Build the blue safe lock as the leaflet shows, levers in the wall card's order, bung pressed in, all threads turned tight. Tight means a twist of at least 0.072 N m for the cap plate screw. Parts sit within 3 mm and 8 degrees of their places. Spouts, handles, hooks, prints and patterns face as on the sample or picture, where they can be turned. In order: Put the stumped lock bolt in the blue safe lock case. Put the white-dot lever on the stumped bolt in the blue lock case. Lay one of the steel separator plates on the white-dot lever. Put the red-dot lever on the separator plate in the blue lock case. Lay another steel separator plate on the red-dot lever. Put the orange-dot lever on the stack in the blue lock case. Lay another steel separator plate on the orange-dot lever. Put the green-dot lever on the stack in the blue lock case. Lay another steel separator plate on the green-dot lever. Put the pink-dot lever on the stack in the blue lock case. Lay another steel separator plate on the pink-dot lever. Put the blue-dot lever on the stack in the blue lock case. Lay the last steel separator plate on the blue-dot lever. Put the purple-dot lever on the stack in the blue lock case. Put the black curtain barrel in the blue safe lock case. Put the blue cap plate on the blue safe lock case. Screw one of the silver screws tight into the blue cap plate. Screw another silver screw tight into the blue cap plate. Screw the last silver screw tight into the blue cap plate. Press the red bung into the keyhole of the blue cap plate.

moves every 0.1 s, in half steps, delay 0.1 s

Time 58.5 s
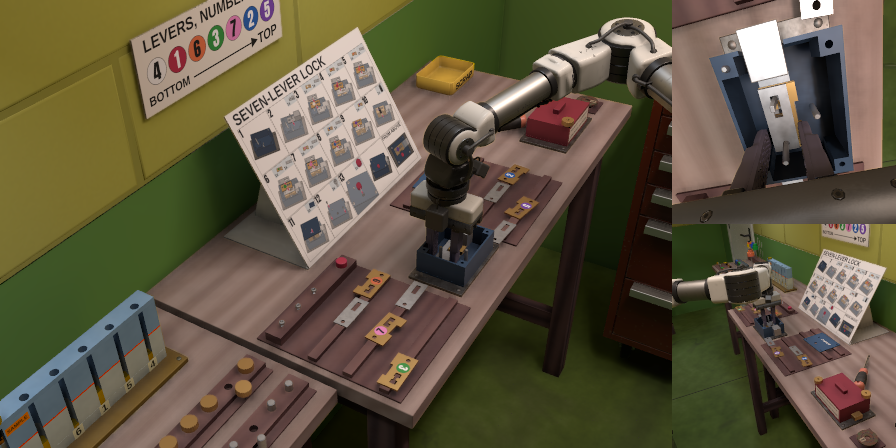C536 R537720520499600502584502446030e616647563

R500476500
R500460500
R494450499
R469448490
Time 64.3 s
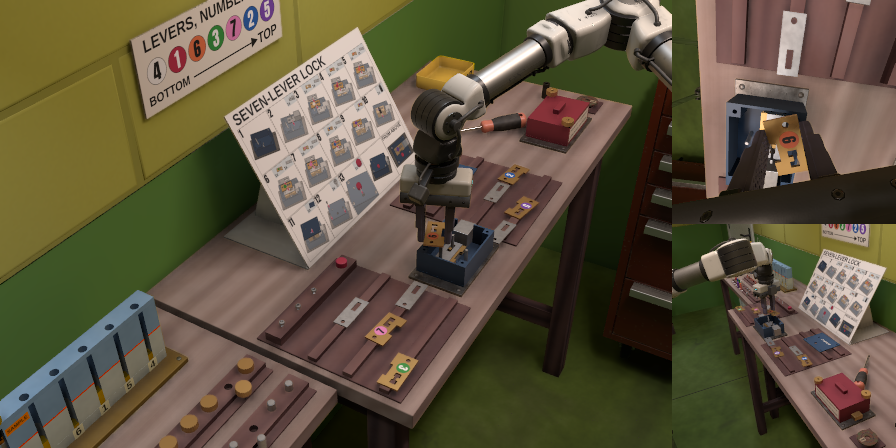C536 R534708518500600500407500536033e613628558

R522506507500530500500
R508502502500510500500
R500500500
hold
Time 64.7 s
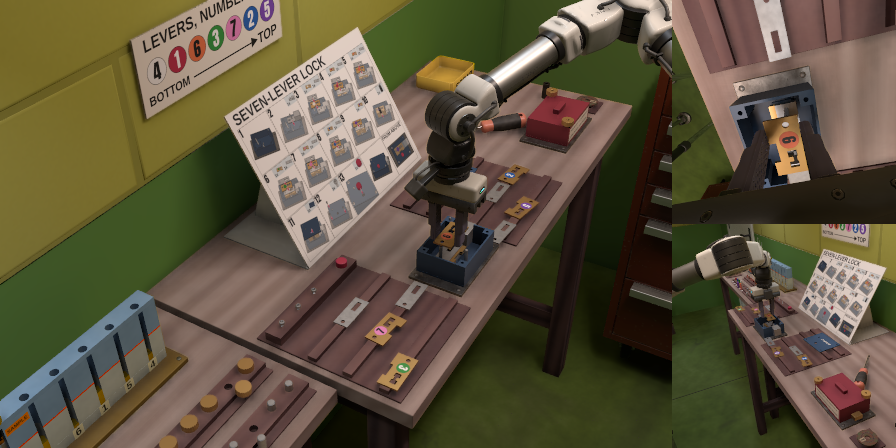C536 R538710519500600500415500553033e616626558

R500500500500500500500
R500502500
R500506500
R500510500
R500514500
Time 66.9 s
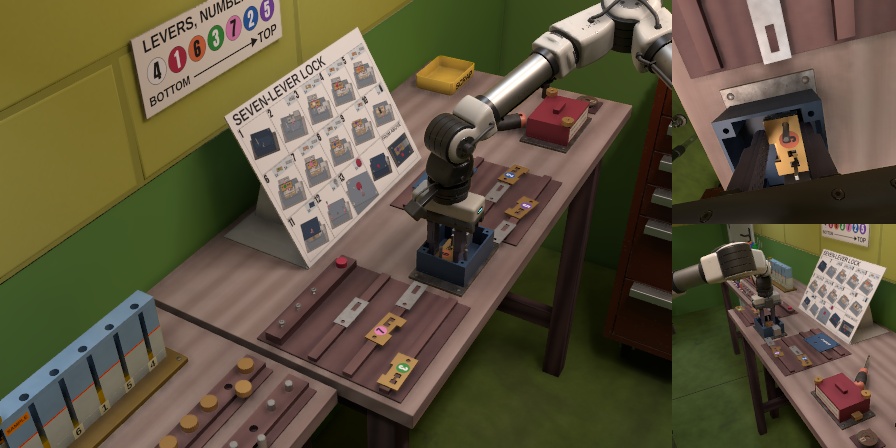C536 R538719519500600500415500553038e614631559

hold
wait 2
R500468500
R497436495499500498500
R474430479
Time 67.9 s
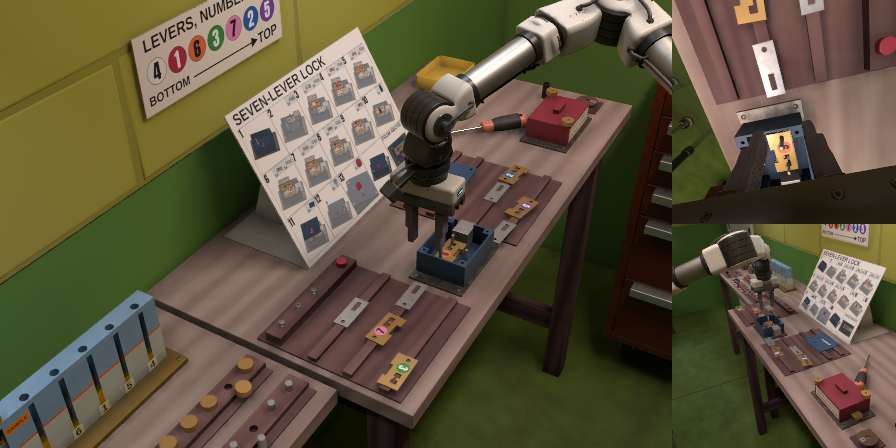C536 R524705508501600500416501554038e601626552

R414500435
R416506437
R417512438
R422524442
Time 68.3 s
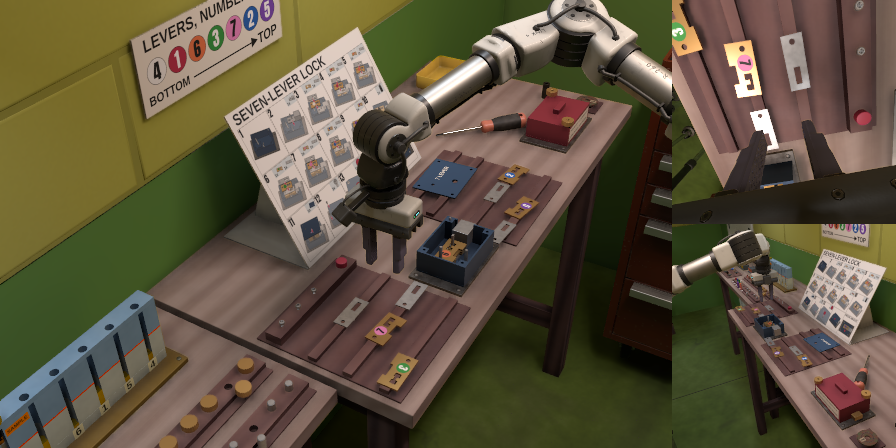C536 R506706495501600500416501554038e583630540

R431536448
R448538463
R468530478
R486516490
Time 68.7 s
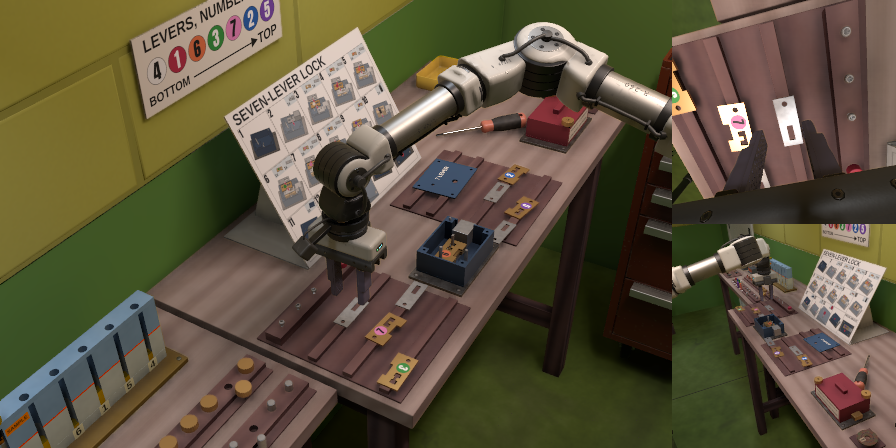C536 R495713486501600500416501554038e572636531

hold
hold
hold
R498514501500502500500
R499528503
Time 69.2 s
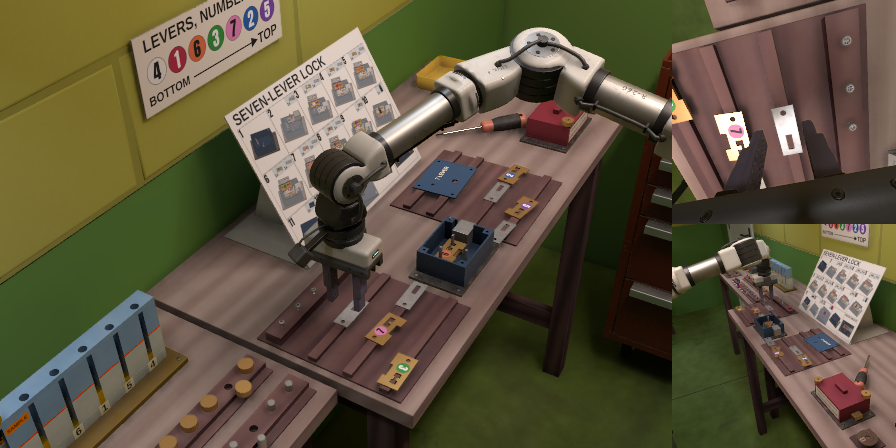C536 R495713486500600500416500554038e571637531

R499536503
R500534500
R500526500
R500514500
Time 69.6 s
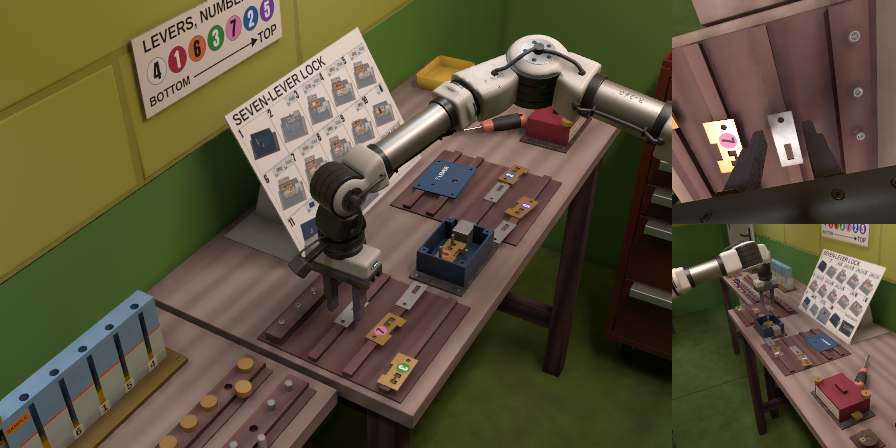C536 R495721486501600500416501554038e570641531

R500506500
hold
hold
hold
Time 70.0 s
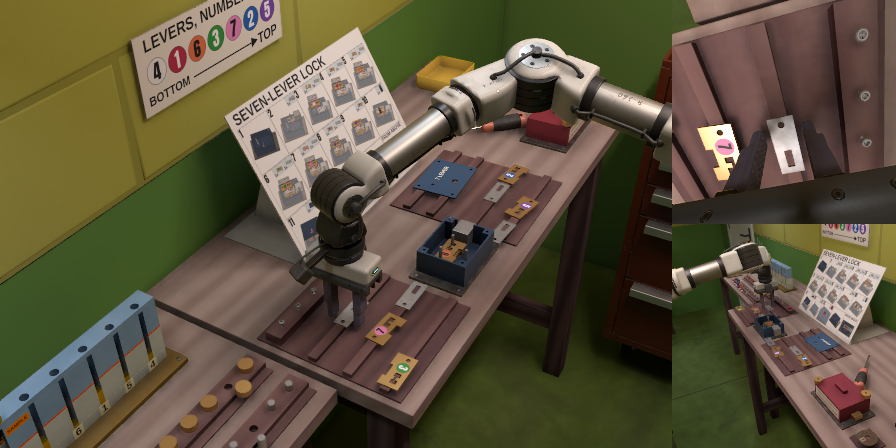C536 R495722486500600500416500554038e570641531

R500500500500500500462
hold
hold
hold
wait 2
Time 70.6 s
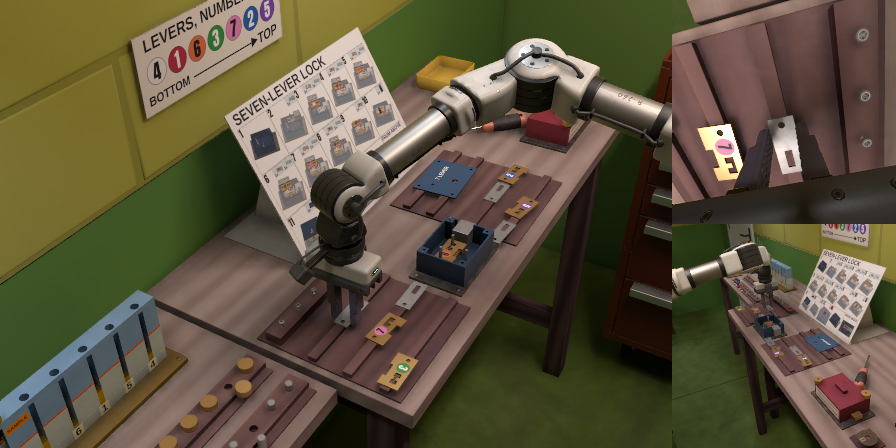C536 R495722486500600500416500554025e570641531

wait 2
R498480501
R502456503
R515432511
R534424525e539458532
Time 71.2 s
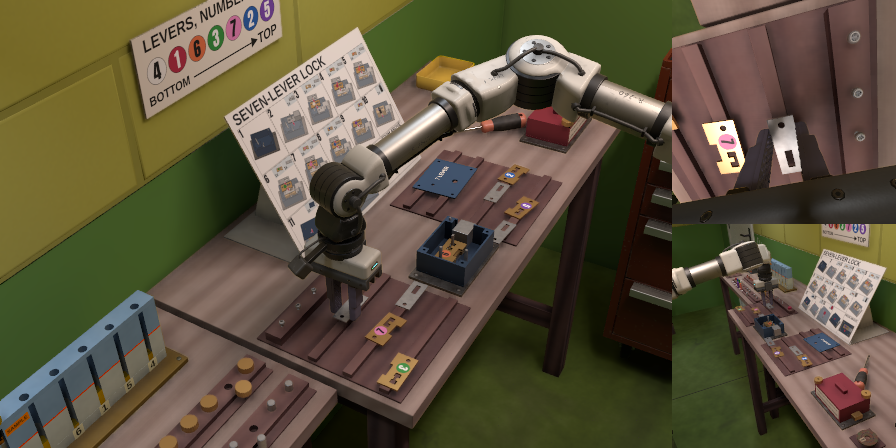C536 R495718486500600500416500554025e571639531

R557440544e558462550
R574466559500500500500
R584488566
R588496568
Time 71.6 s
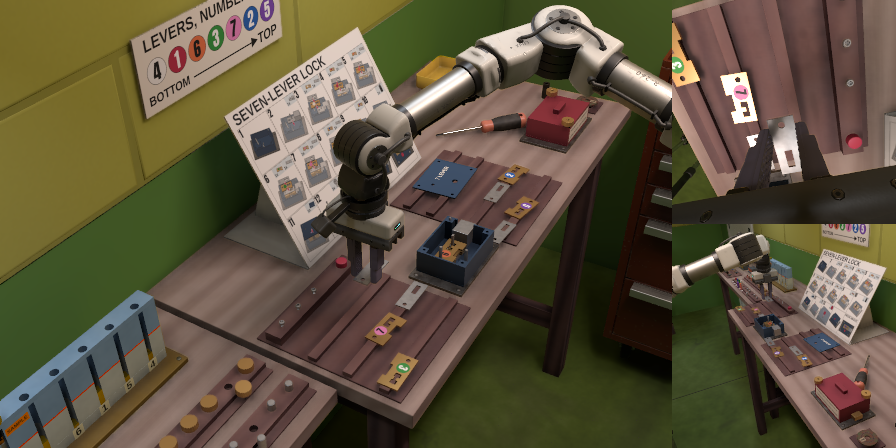C536 R507705496499600500416499554025e587629544

R588500566
R586502565
R584510563
R578516561
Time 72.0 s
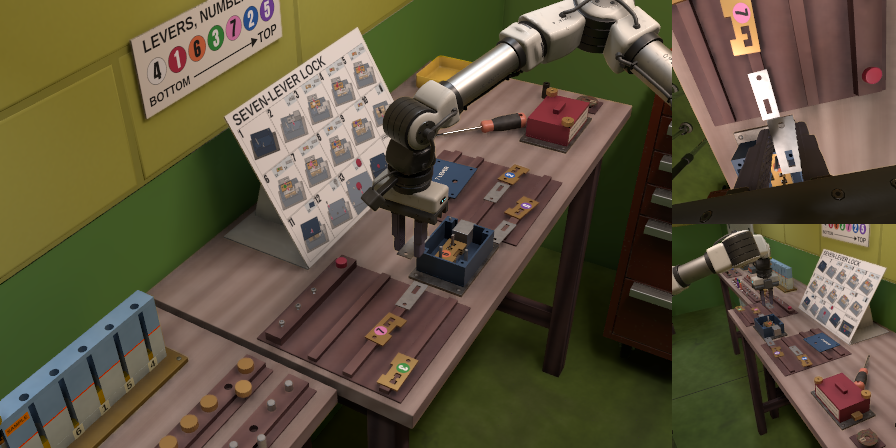C536 R523706509500600500416500554025e601626552

R560518546
R539516529
R519512514
hold
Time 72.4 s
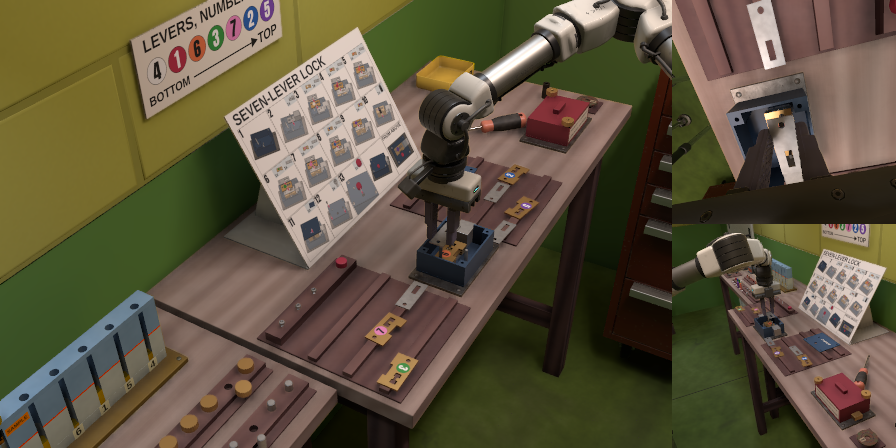C536 R537709519500600500416500554025e615625558

hold
hold
R500502500
R500506500
R500510500
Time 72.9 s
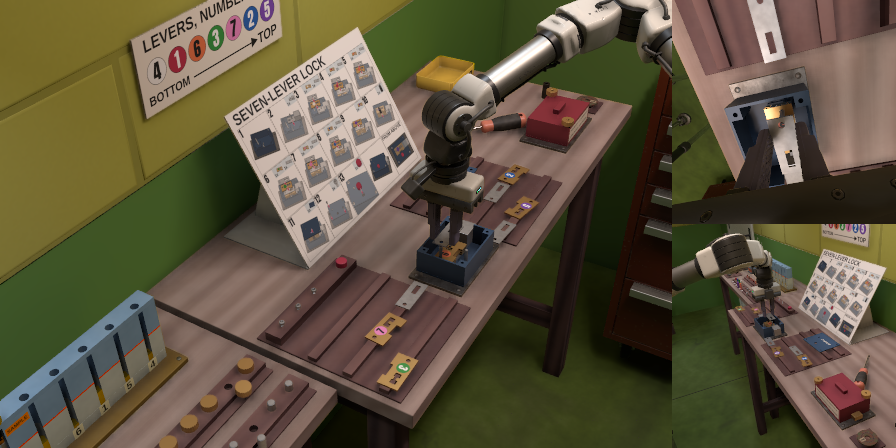C536 R537710520500600500416500554025e615626558

R500514500
R500520500
R499524498
R499528498
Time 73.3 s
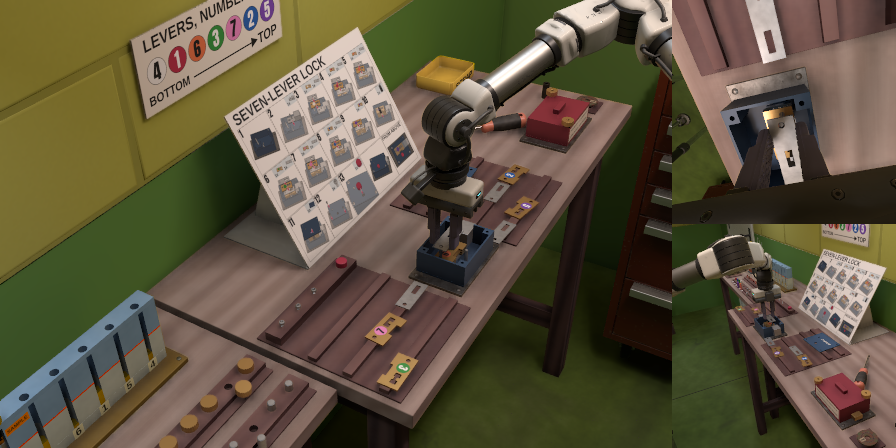C536 R537713520500600500416500554025e614628558

R500526500e496520505
R500518500
R500510500
hold
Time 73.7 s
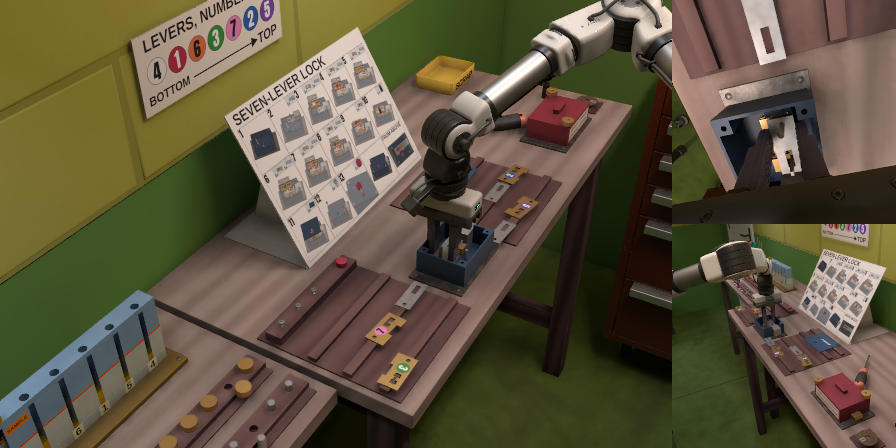C536 R537718520500600500416500554025e613630559

hold
hold
R500500500500500500510
R500500500500500500505
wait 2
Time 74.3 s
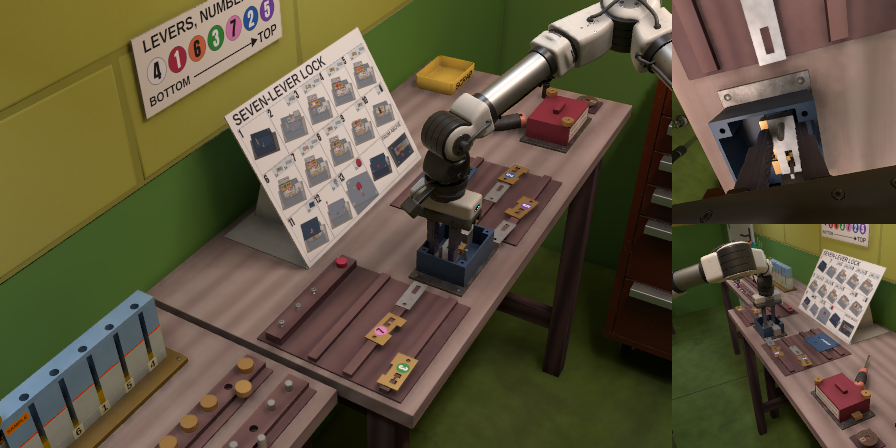C536 R537718520500600500416500554025e613630559

hold
hold
hold
hold
R500470500
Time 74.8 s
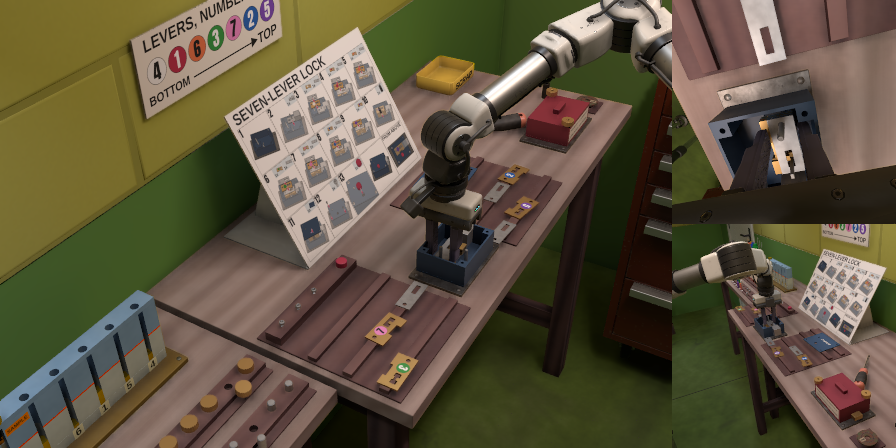C536 R537718520500600500416500554030e613630559

R499442496500496500500
R493434476500474500500
R483446454500448500500
R477466441498424501500
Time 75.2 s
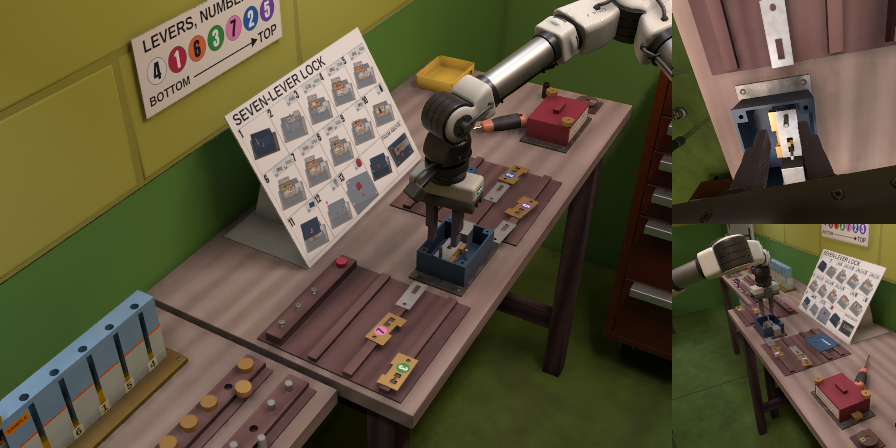C536 R536708516500600500410500543030e614626558

R477484438498408501500
R477496438498402501500
R477500438500400500500
R477500438500400500500
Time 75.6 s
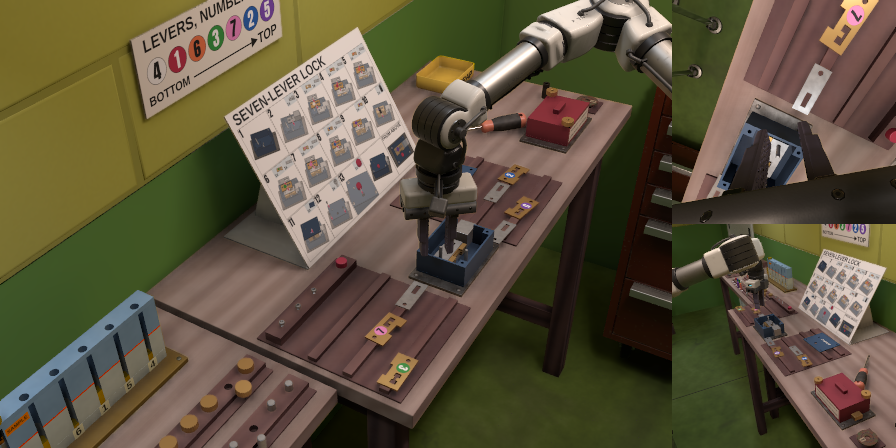C536 R531704503500600500402500479030e606628555

R476500436498400501500
R475500439498400501500
R475500439498400501500
R477500438498400501500
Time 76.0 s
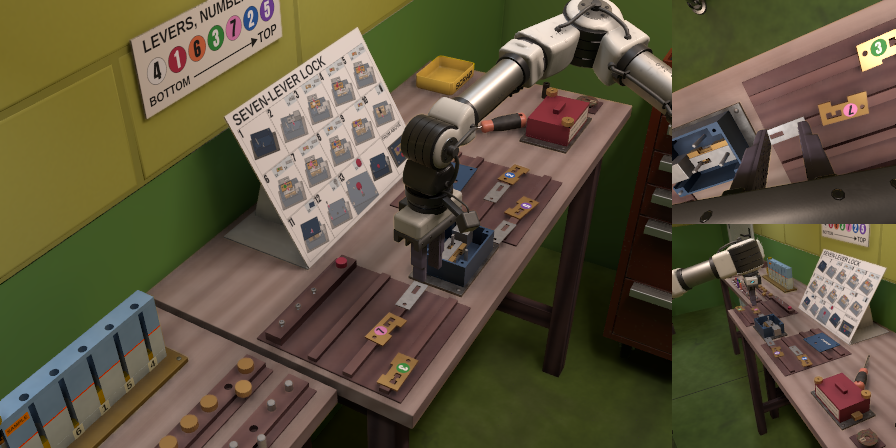C536 R527704490500600500441500419030e595632551

R477500438498400501500
R477502438498400501500
R477504438501400502500
R478510440499400503500
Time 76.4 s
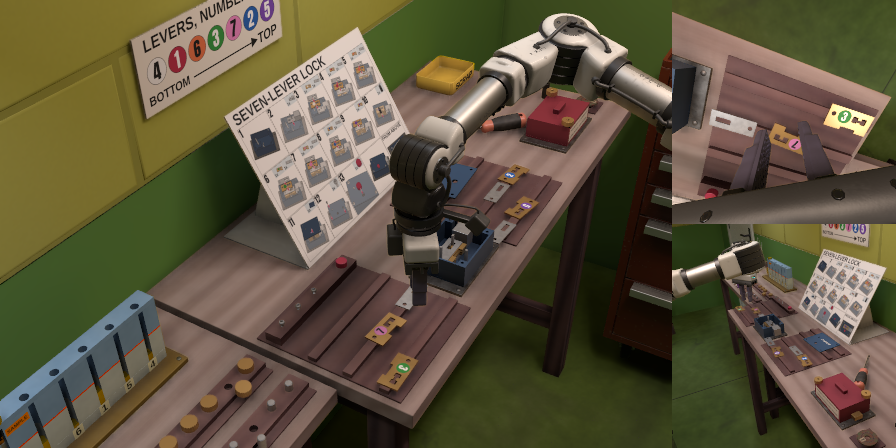C536 R521705475500600500518500402030e582638542

R478514440498400501500
R478524443498402501500
R479534444500410500500
R484534455500440500500
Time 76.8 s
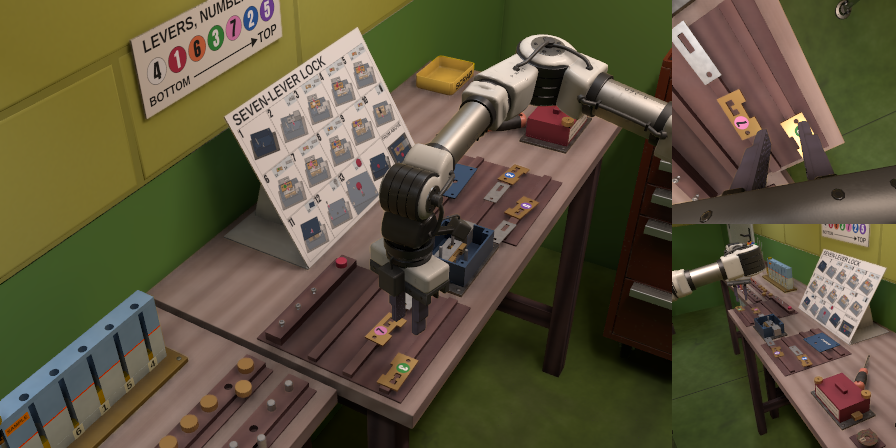C536 R517708464500600500572500431030e575641536

R489528469500470500500
R494516485498488501500
hold
hold
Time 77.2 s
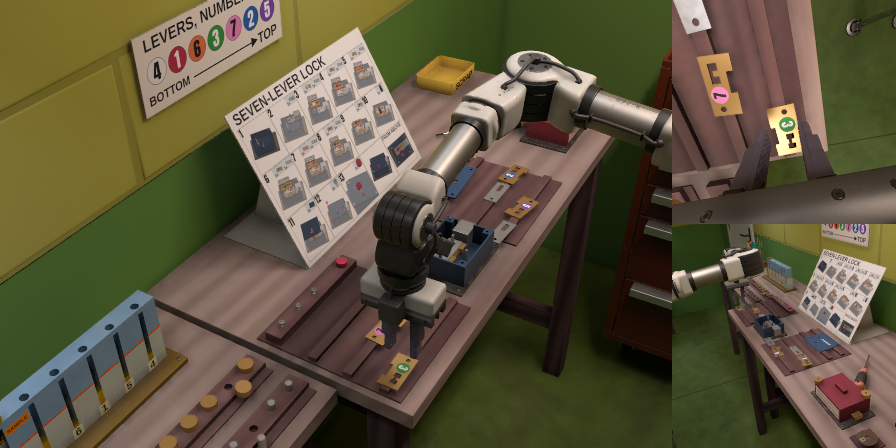C536 R515713459500600500586500449030e570646531

hold
R500510500500502500514
R500520500
R500528500
